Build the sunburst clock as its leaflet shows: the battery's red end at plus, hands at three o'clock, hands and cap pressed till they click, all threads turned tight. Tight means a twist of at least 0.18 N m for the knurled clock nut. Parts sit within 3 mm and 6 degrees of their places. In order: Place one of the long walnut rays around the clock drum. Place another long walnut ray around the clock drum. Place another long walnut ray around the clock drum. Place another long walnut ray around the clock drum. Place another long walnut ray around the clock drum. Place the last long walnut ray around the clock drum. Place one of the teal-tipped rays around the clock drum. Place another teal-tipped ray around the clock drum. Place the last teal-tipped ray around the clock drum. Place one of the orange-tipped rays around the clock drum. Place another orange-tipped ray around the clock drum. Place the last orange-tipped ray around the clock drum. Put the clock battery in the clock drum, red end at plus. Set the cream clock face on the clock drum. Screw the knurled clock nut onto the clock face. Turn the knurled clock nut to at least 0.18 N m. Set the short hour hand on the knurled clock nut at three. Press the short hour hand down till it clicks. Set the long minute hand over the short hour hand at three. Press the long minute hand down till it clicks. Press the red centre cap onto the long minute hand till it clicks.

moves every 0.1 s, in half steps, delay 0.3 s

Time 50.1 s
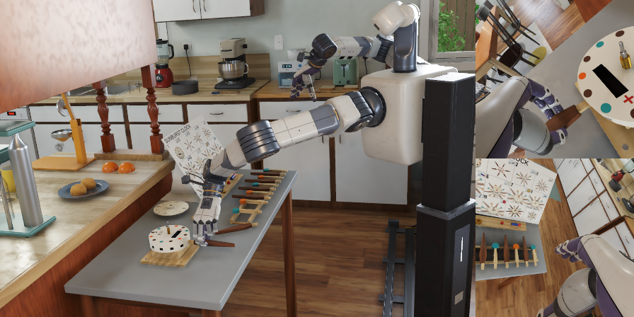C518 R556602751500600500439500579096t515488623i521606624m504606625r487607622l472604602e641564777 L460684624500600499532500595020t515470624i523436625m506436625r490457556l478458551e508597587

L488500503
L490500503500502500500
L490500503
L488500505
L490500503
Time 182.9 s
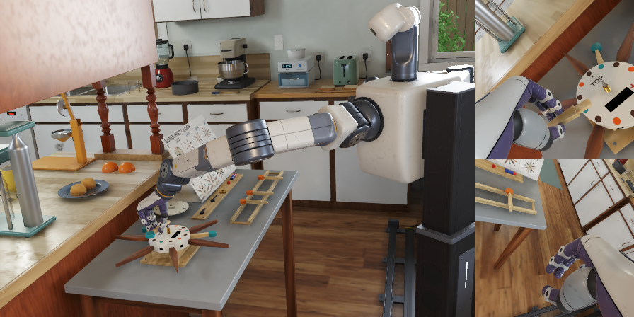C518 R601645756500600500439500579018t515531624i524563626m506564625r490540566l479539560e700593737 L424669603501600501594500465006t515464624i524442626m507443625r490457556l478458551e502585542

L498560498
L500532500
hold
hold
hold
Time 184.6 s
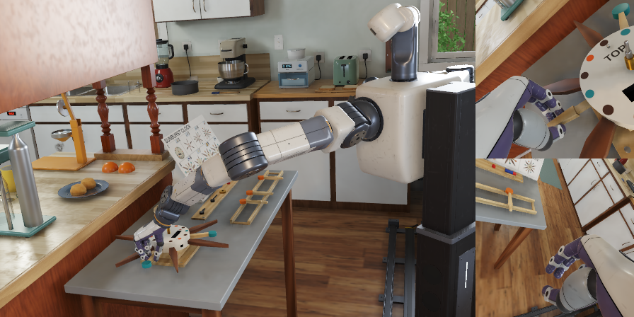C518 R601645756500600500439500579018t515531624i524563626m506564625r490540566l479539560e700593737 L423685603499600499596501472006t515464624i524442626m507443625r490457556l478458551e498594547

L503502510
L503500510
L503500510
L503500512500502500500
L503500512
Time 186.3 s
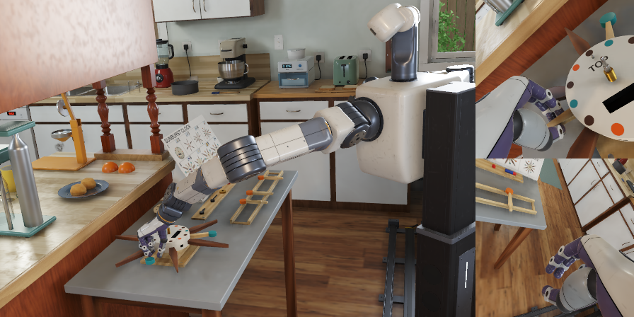C518 R601645756500600500439500579018t515531624i524563626m506564625r490540566l479539560e700593737 L425685609499600499596501471008t514465624i524441626m507443626r490457556l478458551e497596548

Li500498500m500497500r500501502l500500502
Lt501501500r500502506l501502505
L500490500t501500500r500502504l501503505
L500470500r500503504l501502505
L502442504500502500500r500502504l500500503
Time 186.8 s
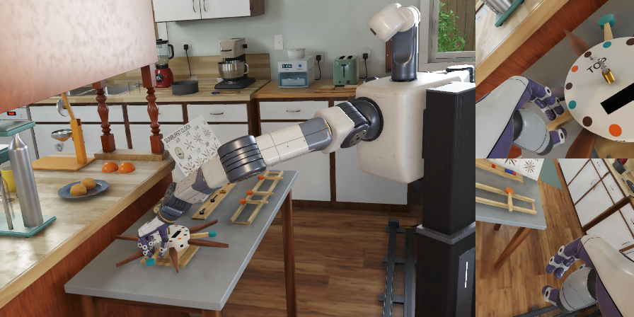C518 R601645756500600500439500579018t515531624i524563626m506564625r490540566l479539560e700593737 L425685609499600499596501471018t514470624i524436626m507437625r490458558l478459553e497596548

L509412509500504500500l500500503
L524406531498512500500
L540420558494524502500r500499502
L557450583492534502500
L566476598492538504500
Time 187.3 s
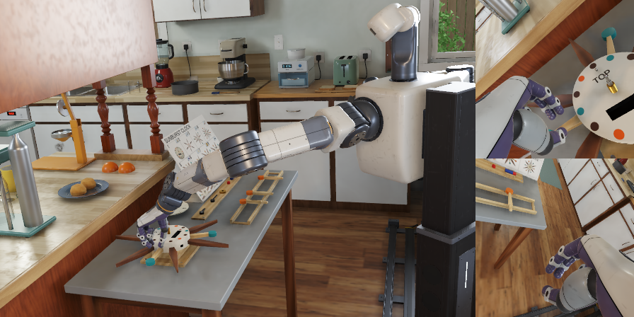C518 R601645756500600500439500579018t515531624i524563626m506564625r490540566l479539560e700593737 L426671610499600499595501469018t515470624i524437626m507436625r490461564l478460558e500589545

L573494606492542504500
L577500610492544504500r500500501
L575500608492544506500
L577500608492544506500e473542550
L575500608493542508500
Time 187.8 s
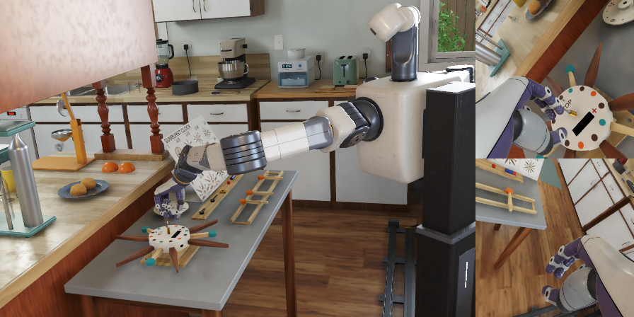C518 R601645756500600500439500579018t515531624i524563626m506564625r490540566l479539560e700593738 L442662633494600494580501441018t515470624i524437626m507436625r490460566l478461559e497594549

L575498606494542508500
L576504604494542508500
L574502604494544508500
L574500604496544508500
L574500604496542508500
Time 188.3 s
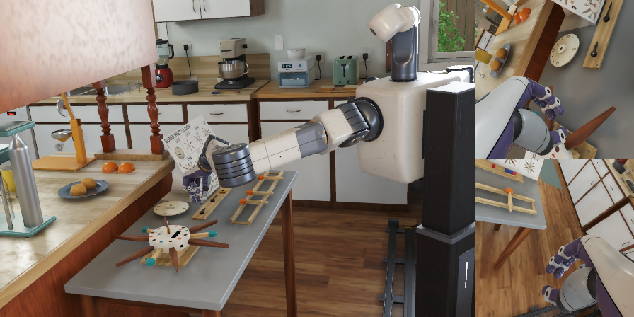C518 R601645756500600500439500579018t515531624i524563626m506564625r490540566l479539560e700593738 L460662661484598491552501415018t515470624i524437626m507436625r490460566l478461559e490606564

L574500604499542510500
L577500606499544510500
L574500604499542510500e498524592
L574500604501542510500e502518594
L572508602503542510500e508518592
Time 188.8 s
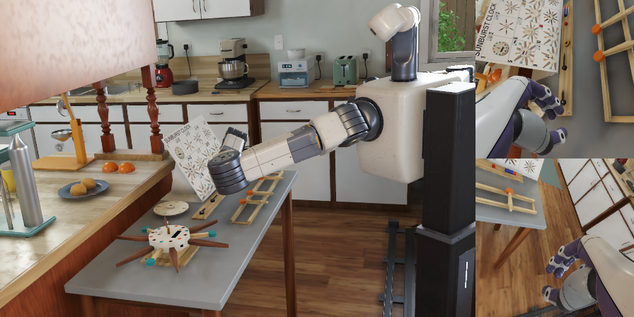C518 R601645756500600500439500579018t515531624i524563626m506564625r490540566l479539560e700593738 L481662691472596497512500401018t515470624i524437626m507436625r490460566l478461559e487617586

L570526594503540510500
L557552577502532508500
L537576554502522506500
L520584529502512502500
L509572509500506500500
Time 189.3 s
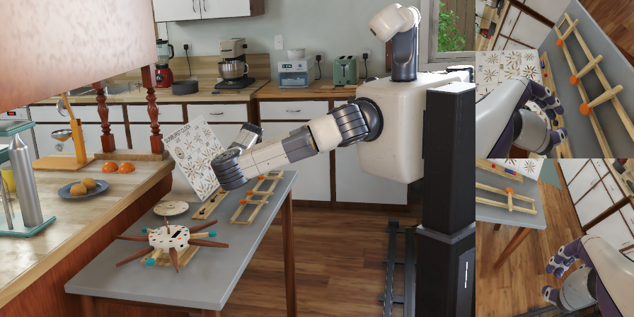C518 R601645756500600500439500579018t515531624i524563626m506564625r490540566l479539560e700593738 L497666714465593508479500402018t515470624i524437626m507436625r490460566l478461559e490623608

L502546502
L500520500
hold
hold
L496512496t500504500i500497500m500497500
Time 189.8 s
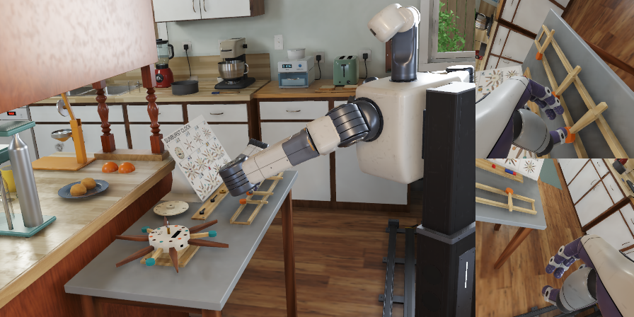C518 R601645756500600500439500579018t515531624i524563626m506564625r490540566l479539560e700593737 L501682720464593511471500404018t515470624i524437626m507436625r490460566l478461559e493629612

L492526494
L490536495500502500500
L492538496
L496536498
L498530498
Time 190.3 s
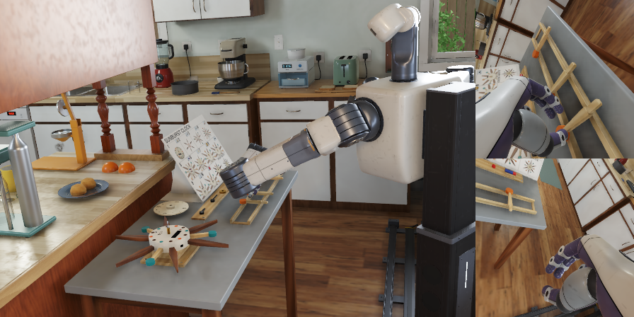C518 R601645756500600500439500579018t515531624i524563626m506564625r490540566l479539560e700593737 L500687719464593511471500404025t515473624i524434626m507434625r490460566l478461559e494631611

L500516500
hold
hold
hold
hold
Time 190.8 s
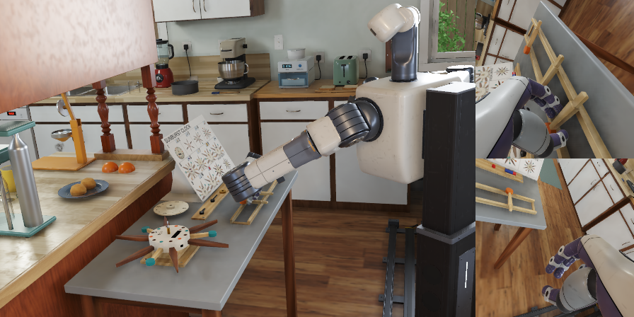C518 R601645756500600500439500579018t515531624i524563626m506564625r490540566l479539560e700593737 L499692719464593511471500404025t515473624i524434626m507433625r490460566l478461559e495633611

Lt500496501i500506500m500506500
hold
Lt500495500i500506500m500506500
Lt500494500i500506500m500506500
Lt500494500i500505500
Lt500495500
Lt501496499i499503499m499502499
Lt501490496i499506497m499505497r500500498l501500499
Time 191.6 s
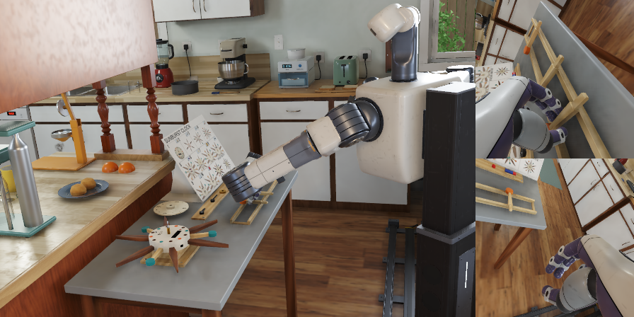C518 R601645756500600500439500579018t515531624i524563626m506564625r490540566l479539560e700593737 L499692719464593511471500404009t515466625i524442626m507442626r490460566l478461559e495633611

L500496500t502486495i498508497m499507497r500500497l501500497
L500480500t501487495i499507497m500506497
L500456500t502484494i498508497m500507496r500500497
L498422498t502483494i498509497m500508496r500500497l500500498e482462497
L494396494l500500498e476450493
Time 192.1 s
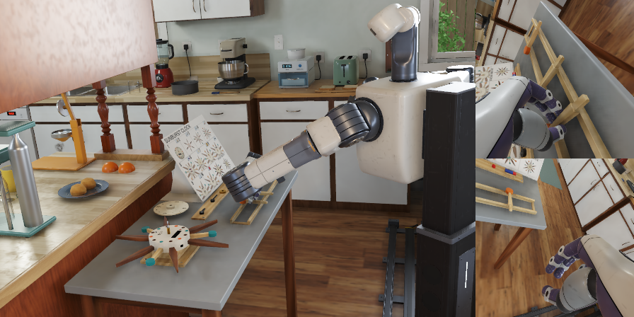C518 R601645756500600500439500579018t515531624i524563626m506564625r490540566l479539560e700593737 L499691719464593511471500404006t515465624i523444625m506444625r490460564l479461557e495633611

L479392481500498500500r500500497l500499498e473448480
L460406462500494500500e474452462
L434432442500490500500r500500497l500499498
L417462425498488500500
L409486415498486500500
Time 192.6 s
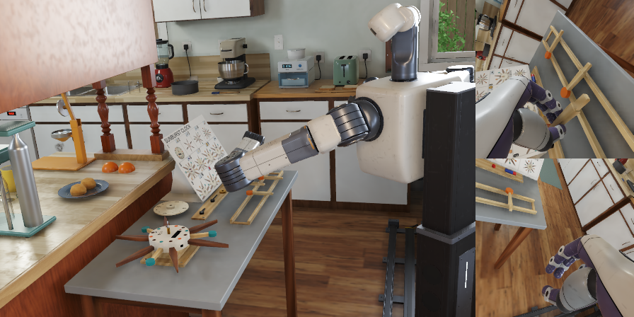C518 R601645756500600500439500579018t515531624i524563626m506564625r490540566l479539560e700593737 L494666714464593511473501404005t515464624i523444625m507444625r491460560l479460554e489622606

L404496412500486500500m499507497r499499499l500499498
L405500414500486500500
L405502414500486498500
L405502414498486498500r500499499
L405500414500486500500
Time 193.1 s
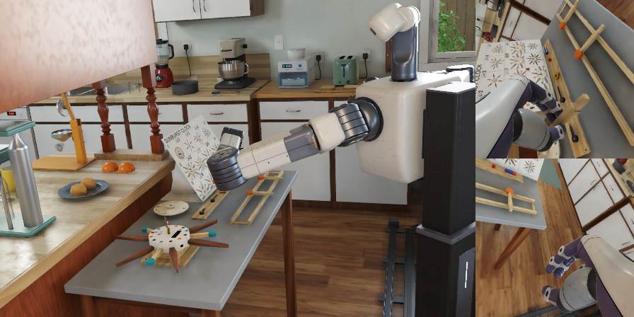C518 R601645756500600500439500579018t515531624i524563626m506564625r490540566l479539560e700593737 L472662694463593507484500401005t515464624i523444625m507444625r490460557l478459551e486614585

L407500416500486500500
L405500414500486500500t501484494r500498499
L405500414498486500500
L404502412498486500500e508474463
L407500416500486500500
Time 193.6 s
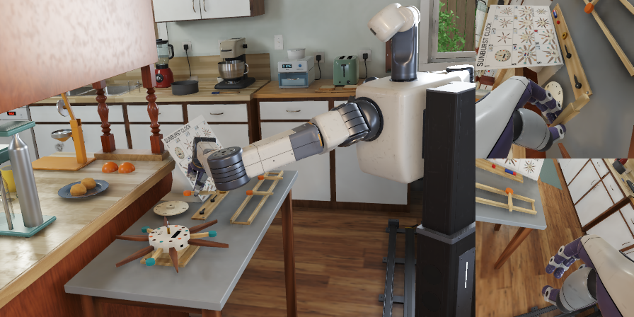C518 R601645756500600500439500579018t515531624i524563626m506564625r490540566l479539560e700593737 L448663671463593502496500400005t515464624i523444625m507444625r490458556l478458551e489608569

L405498414500486502500
L405500414500486500500
L405502414500486500500
L403502414500486500500
L407506414498486500500
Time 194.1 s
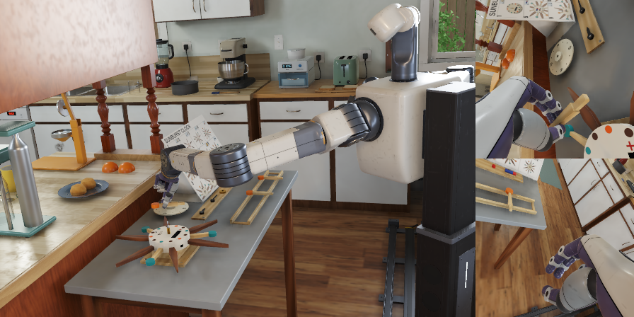C518 R601645756500600500439500579018t515531624i524563626m506564625r490540566l479539560e700593737 L422663646463593496510500400005t514464624i523444625m507444625r490457556l478458551e490603562

L413524421498486500500
L424548433500488502500
L447578453500492502500
L468596472
L487588489e496538538
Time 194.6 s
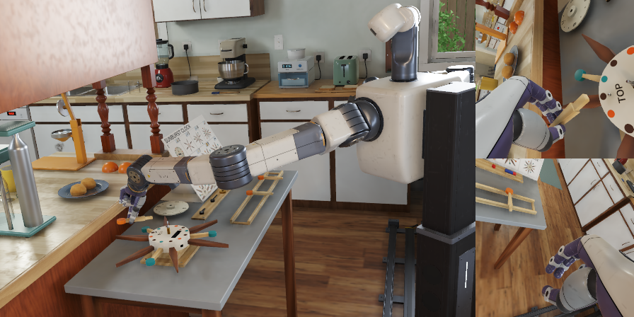C518 R601645756500600500439500579018t515531624i524563626m506564625r490540566l479539560e700593737 L400669626464593492521500402005t514464624i523444625m507444625r490457556l478458551e490607566

L496560498
L500528500
hold
hold
L500500500
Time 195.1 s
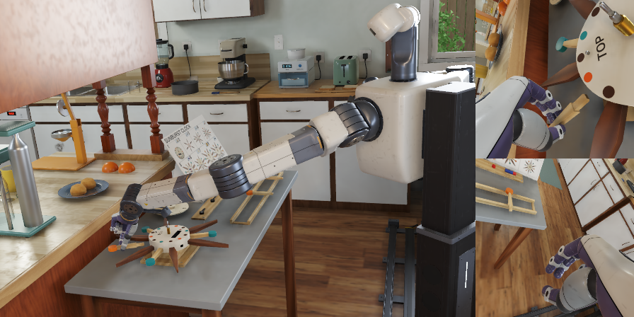C518 R601645756500600500439500579018t515531624i524563626m506564625r490540566l479539560e700593737 L397685624464593492522500402005t514464624i523444625m507444625r490457556l478458551e489616574

hold
L500500502500498498500
L504500506502496496500
L506500508502494496500
L506502506
L506500502
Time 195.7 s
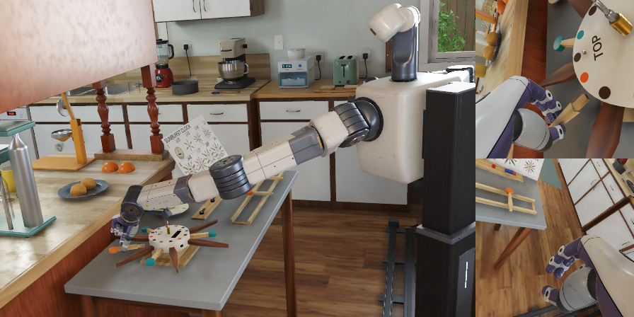C518 R601645756500600500439500579018t515531624i524563626m506564625r490540566l479539560e700593737 L397685624465593492523500403005t514464624i523444625m507444625r490457556l478458551e489616574

L508500502
L510500501
L512500503
L512500503
L512500501
